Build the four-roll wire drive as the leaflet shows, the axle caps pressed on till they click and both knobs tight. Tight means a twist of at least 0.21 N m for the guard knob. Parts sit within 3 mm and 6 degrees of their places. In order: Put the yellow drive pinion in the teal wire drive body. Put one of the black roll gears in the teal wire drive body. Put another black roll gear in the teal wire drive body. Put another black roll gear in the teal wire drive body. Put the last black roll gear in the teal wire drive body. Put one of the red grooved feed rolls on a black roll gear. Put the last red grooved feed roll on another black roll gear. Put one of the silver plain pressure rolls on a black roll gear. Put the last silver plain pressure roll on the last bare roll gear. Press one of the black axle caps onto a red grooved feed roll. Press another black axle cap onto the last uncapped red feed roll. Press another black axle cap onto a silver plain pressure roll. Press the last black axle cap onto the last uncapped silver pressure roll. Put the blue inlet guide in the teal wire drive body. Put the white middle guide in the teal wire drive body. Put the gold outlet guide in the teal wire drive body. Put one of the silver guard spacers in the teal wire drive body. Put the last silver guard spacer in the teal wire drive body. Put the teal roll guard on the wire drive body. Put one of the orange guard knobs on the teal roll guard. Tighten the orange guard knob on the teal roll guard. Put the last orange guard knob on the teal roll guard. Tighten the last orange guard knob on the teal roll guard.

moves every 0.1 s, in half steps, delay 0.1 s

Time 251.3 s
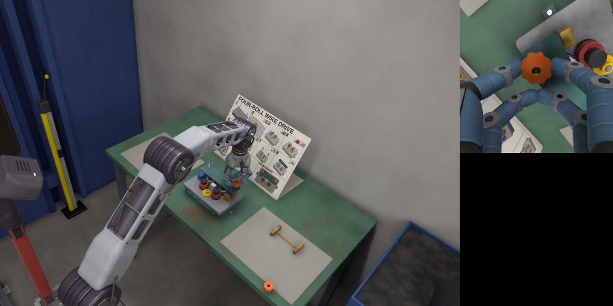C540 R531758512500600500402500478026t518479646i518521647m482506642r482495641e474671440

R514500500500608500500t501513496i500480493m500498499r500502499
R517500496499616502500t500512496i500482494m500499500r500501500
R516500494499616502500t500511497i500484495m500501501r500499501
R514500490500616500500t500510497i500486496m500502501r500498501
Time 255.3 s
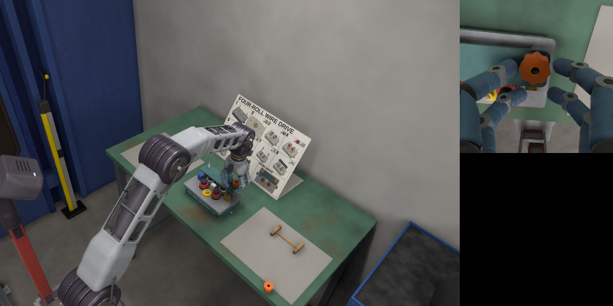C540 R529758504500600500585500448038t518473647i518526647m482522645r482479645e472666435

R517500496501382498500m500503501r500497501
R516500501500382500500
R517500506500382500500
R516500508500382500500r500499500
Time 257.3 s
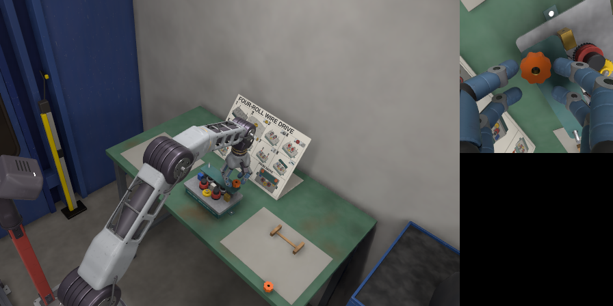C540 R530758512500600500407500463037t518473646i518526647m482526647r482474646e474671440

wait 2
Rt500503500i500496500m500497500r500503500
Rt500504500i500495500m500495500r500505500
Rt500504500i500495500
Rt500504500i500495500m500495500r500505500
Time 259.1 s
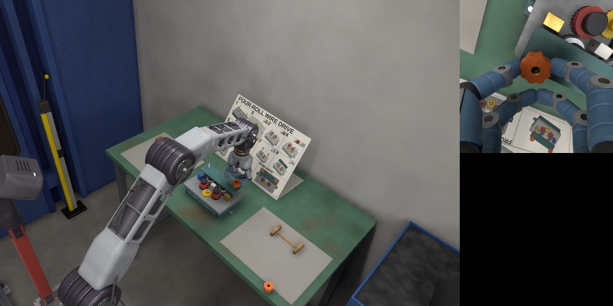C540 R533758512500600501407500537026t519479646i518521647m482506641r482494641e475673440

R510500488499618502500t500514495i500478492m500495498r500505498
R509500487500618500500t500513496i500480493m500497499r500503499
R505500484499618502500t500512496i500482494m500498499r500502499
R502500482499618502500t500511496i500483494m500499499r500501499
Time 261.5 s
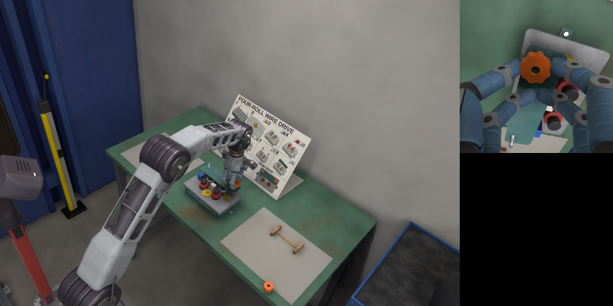C540 R528758510501600500454500411027t518478647i518521647m482507642r482493642e472669439

Rt500509497m500501500
R501500498500490500500t500504499i500493498
R501500496500474500500t499500500i500499500m500499500r500501500
R498500492500446500500t500499500i500501500m500500501r500500501
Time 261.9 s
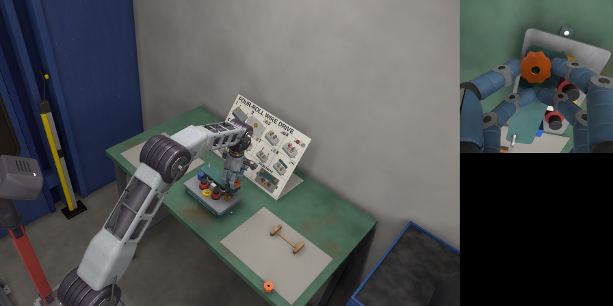C540 R528758510500600500455500411027t519478647i518522647m482508643r482492642e472669438

R499500487501414498500m500501500r500499500
R501502484501392498500t500499500
R504500483500384500500t500499500i500501500m500502500r500498500
R507500485500382500500t500495500i500504500m500506501r500494501
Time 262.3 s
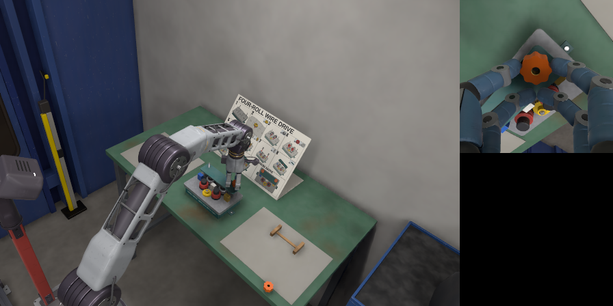C540 R527758508500600501508501400031t519477647i518523647m482508643r482491643e472667437

R509500487501384498500m500513502r500487502
R510500488501384498500m500514503r500487503
R513500492501384498500t500500499i500501500m500511503r500489503
R516500494500384500500t500502500m500507502r500493502
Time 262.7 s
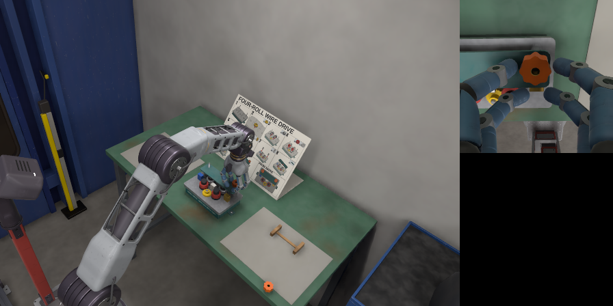C540 R529758505500600500579500438039t518472647i518527647m482518645r482481644e472666435

R517500496500384500500t500502500i500499499
R516500501501382498500
R516500505501382498500
R516502508499384497500m500501500
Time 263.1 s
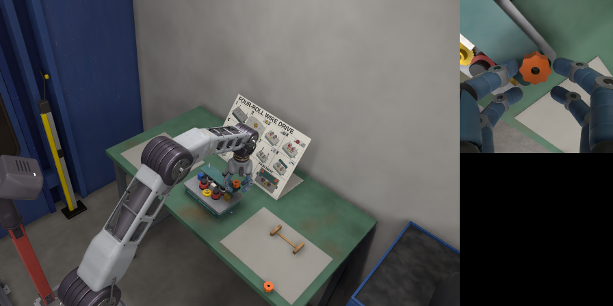C540 R532758504500600501599500517036t518474647i518526647m482525647r482475646e474667435

R513502509498384499500
R508500513500384500500
R508500517500384500500
R505500518500384500500
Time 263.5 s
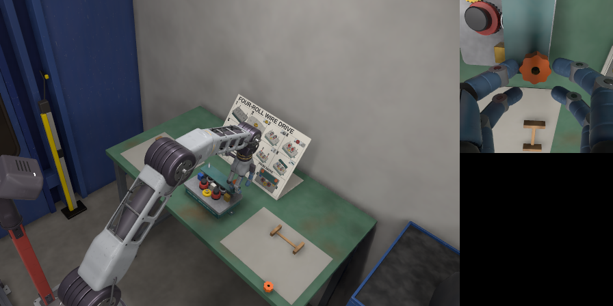C540 R535758506500600500554500584036t518474647i518526646m482526647r482475646e476670437

R502500516501384498500
R497500515503384499500
R493500515500384500500
R490500515500384500500
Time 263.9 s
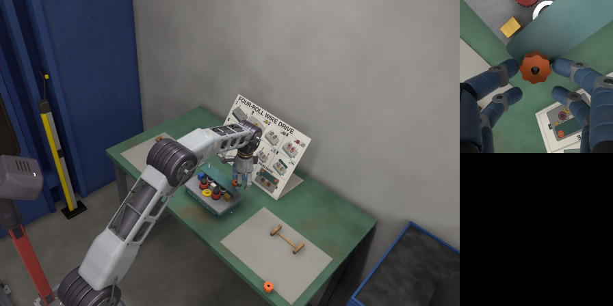C540 R535758509500600501475499597036t518474647i518526646m482526647r482475646e477672439

R490500512501384498500
R487500508501384498500
R484500506501382498500
R483498504500382500500
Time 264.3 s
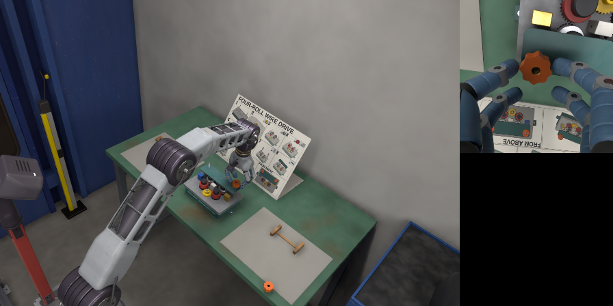C540 R533758512500600500412500547036t518474647i518526646m482526647r482475646e476673440

R483500501500384500500
R487500498500410500500
R494500498501452498500
hold
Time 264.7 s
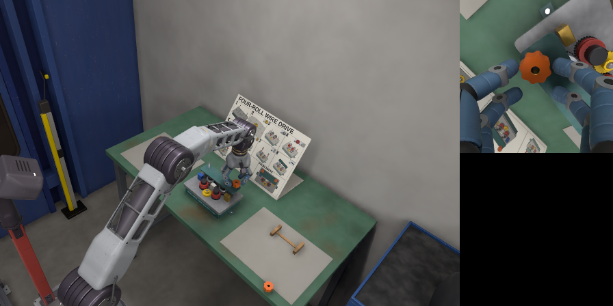C540 R530758512500600500404500472036t518474647i518526646m482526647r482475646e474672440

R500500500
hold
Rt500504500i500497500m500496500r500503500
Rt500505500i500496500m500495500r500505500
Rt500505500i500496500m500495500
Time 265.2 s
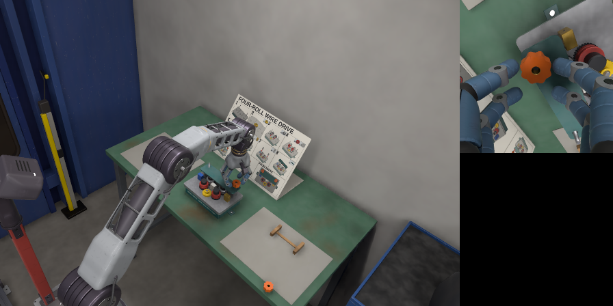C540 R530758512500600500406500466035t518475647i518525646m482525647r482475646e474671440

Rt500501500i500496500m500495500r500505500
Rt500506498i500492498m500492498r500507498
Rt500519493i500475490m500477490r500523490
Rt500529486i500463480m500465480r500535481
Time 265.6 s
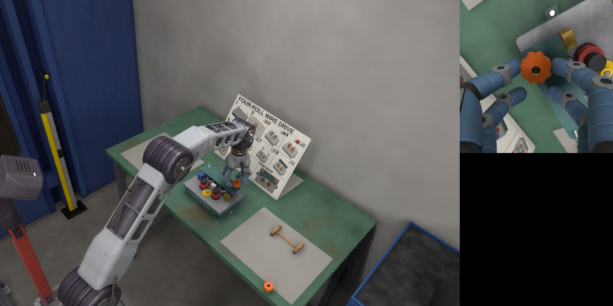C540 R530758512500600500406500466029t518477647i518522647m482519646r482481646e474671440

Ri500464481m500472484r500528484
R500500500500510500500t500526489i500466484m500483492r500517492
R503498499499526502500t500522491i500470487m500487494r500513494
R507498500499554502500t500520493i500473489m500489496r500510496
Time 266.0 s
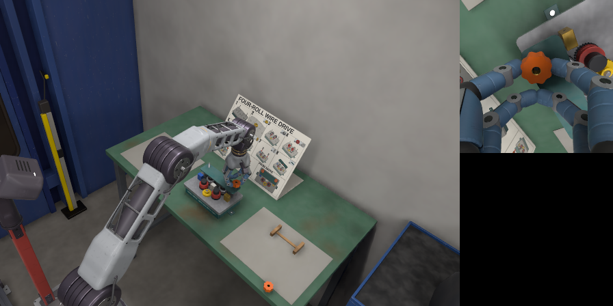C540 R530758512500600501405501468025t518480646i518521646m482505640r482495640e474671440

R512500500499588502500t500519493i500476490m500491496r500508496
R516500498500610500500t500517494i500478492m500494497r500506498
R517500496500618500500t500515495i500481494m500496499r500503499
R514500493499618502500t500513496i500483495m500498500r500501500
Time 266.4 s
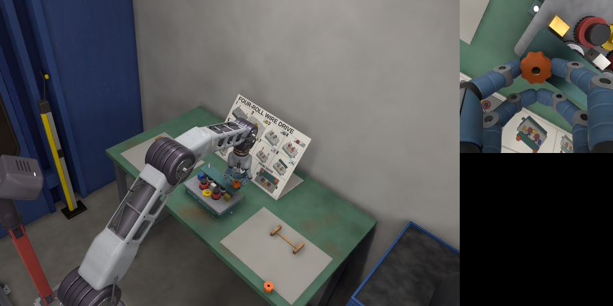C540 R532758512500600500402500522026t518479647i518521646m482506642r482494641e475672440

R514500490499616502500t500512496i500485495m500499500r500501500
R510500488499616502500t500511497i500487496m500501501r500498501
R507500485500616500500t500509497i500489497m500503501r500497501
R505500484500618500500t500508497i500491497m500504501r500496501
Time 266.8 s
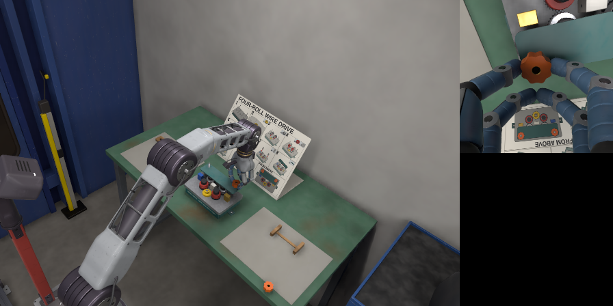C540 R535758510500600500450500587027t518479647i518521647m482507643r482493643e477673440

R501500484499618502500t500507498i500492498m500505502r500495502
R498500484499616502500m500504501
R495500485500616500500t500510497i500489497m500500499r500501500
R493500486500616500500t501511496i500487496m500496498r500504498
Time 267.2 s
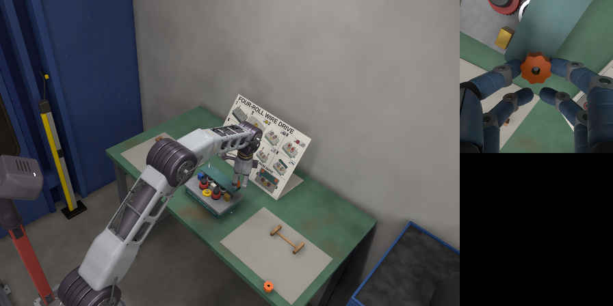C540 R536758507500600500531500595028t518478647i518522647m482511645r482488644e476671438

R489500488499618502500
R487500491499618502500
R484500495500616500500t500511497
R483500496500616500500
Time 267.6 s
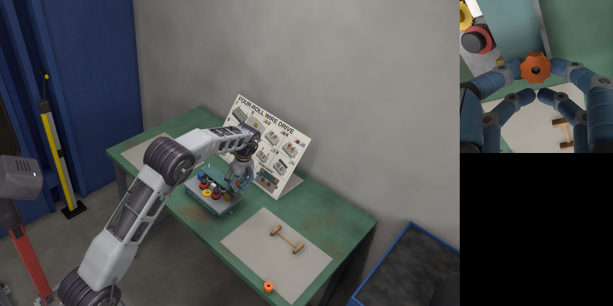C540 R533758504500600500591500542027t519478647i518521647m482508643r482491643e475668436

R483500501500618500500r500501500
R485500505499618502500
R486500507499616502500t500510497i500488497m500501501r500499501
R486500510500616500500t500509497i500490497m500502501r500497501
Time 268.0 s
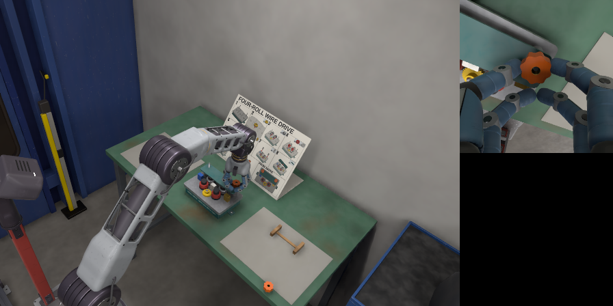C540 R530758504500600500592500461027t518478647i518521647m482508643r482492643e473666435

R490500512500618500500i500491497m500503501r500496501
R493500515500618500500t500508497i499492497m500504501r500496501
R495502516499616502500t500507498m500504501r500497501
R499500516499616502500t500508497i499490497m500501500r500500501
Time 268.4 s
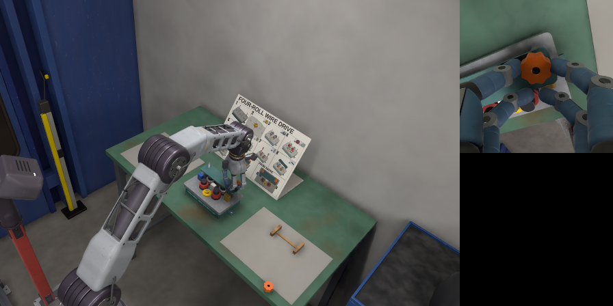C540 R528758507500600500533500406027t518478647i518522647m482510644r482489644e472667436

R502500516499618502500t500511496i499486495m500496498r500505498
R501500513500592500500t500513496i499483495m500492497r500508497
R501500506500548500500
Ri499484495
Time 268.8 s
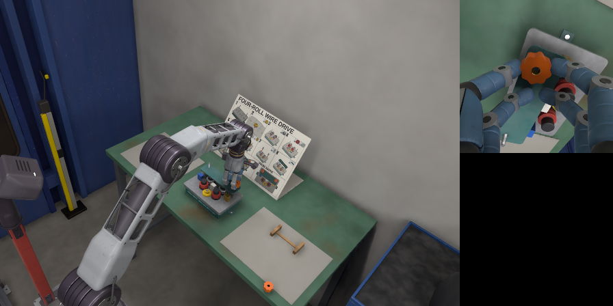C540 R528758510500600500458500409027t518478647i518521646m482509643r482491643e472669438

Ri499485495m500499500r500501500
R500500500t501511497i499487496m500501501r500499501
R498500499500490500500t500506498i500494498m500501500r500499500
R498500496500474500500t499500500i500499500m500499500r500501500
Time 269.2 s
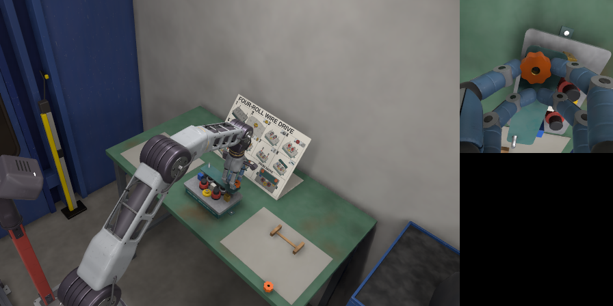C540 R528758510500600500453500412027t518478647i518521647m482507643r482493643e472669438

R498500492500446500500t500499500i500501500m500500499r500500499
R499500487500414500500t500499500
R501500484501392498500t500499500i500501500m500501500r500499500
R504500483501384498500t500499500m500502500r500498500
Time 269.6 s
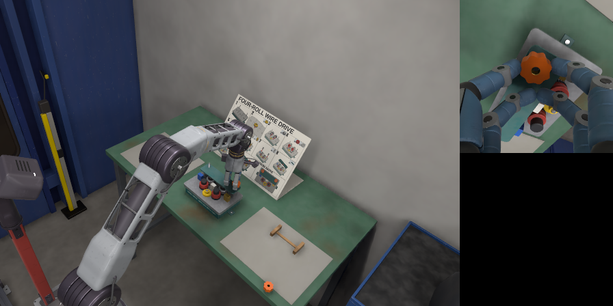C540 R527758508500600500487500401030t518477647i518523647m482507642r482492642e472668437

R506500483500382500500t500495500i500504500m500506501r500494501
R510502485500382500500m500513503r500487503
R512500489501382498500t500498499m500514503r500486503
R514500493501382498500t500501499i500501500m500512503r500488503
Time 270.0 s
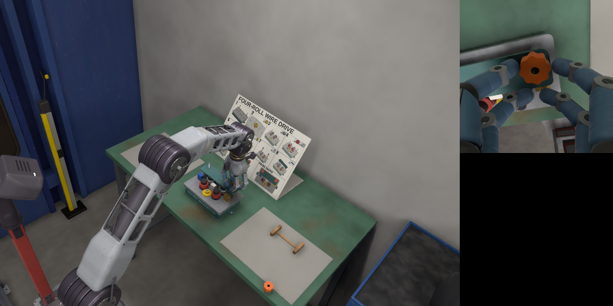C540 R528758505500600500565500424037t518473647i518526647m482513643r482487643e472666436

R516500494500382500500i500499500
R518500498500384500500m500504501r500496501
R516500501500384500500
R516500505501382498500
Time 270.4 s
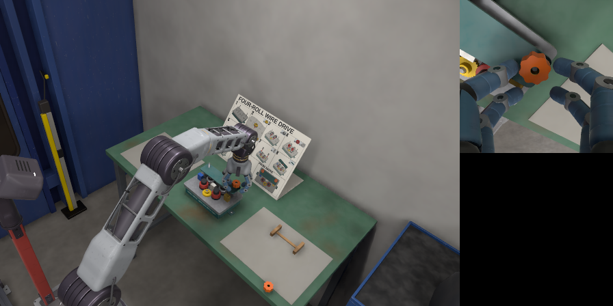C540 R532758504500600500600500497037t518473646i518526647m482524646r482475646e474667435

R516502508501382498500m500501500
R514500511500382500500
R510500514500382500500
R506500516500382500500
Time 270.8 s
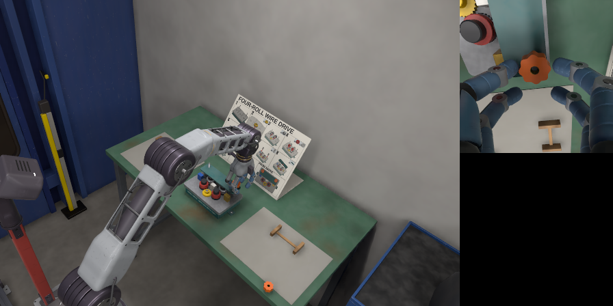C540 R535758505500600500569500572036t518473646i518526647m482525646r482475646e476670437

R504500517501384498500
R501500517501384498500
R496500517501382498500
R495502516500382500500
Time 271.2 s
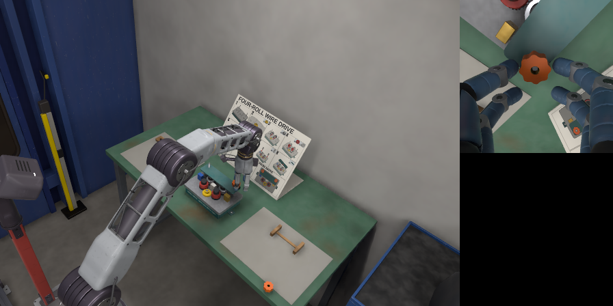C540 R536758508500600500493500600036t518473646i518526647m482526646r482475646e477672439

R491500513500382500500
R488500511500384500500
R485500509501384498500
R484500506501382498500
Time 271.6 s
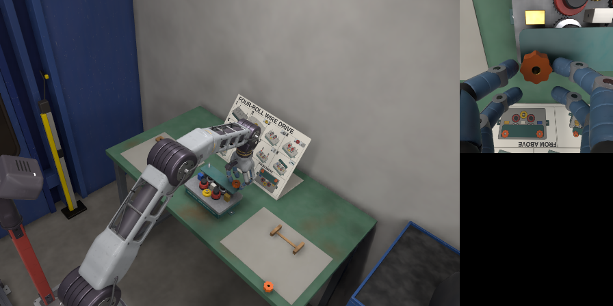C540 R534758511500600500421500562036t518473646i518526647m482526646r482475646e476673440

R482498502500382500500
R483500501500382500500
R487500498500408500500
R494500498500452500500
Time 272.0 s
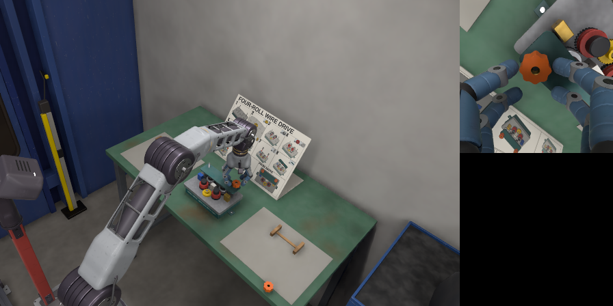C540 R531758512500600500402500483036t518473646i518526647m482526646r482475646e474672441

R498500499
hold
hold
Rt500503500i500496499m500497500r500503500
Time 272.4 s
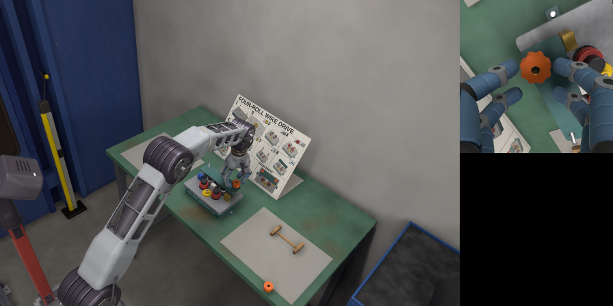C540 R530758512500600500407500462036t518473646i518526647m482526646r482475646e474671440

Rt500507500i500492499m500494500r500507500
Rt500510500i500489500m500491500r500510500
Rt500511500i500493500m500490500r500510500
Rt500511496i500484494m500486495r500514495
Rt500522489i500467483m500473486r500527485
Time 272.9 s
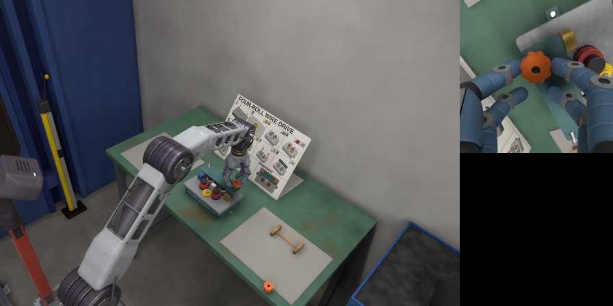C540 R530758512500600500407500463028t518478648i518522648m482518646r482483647e474671440

Rt500531482i500456471m500465476r500535475
Rt500530483i500457473m500474482r500526482
R502500501500510500500t500534482i500455472m500473483r500527483
R504498501500526500500t500533483
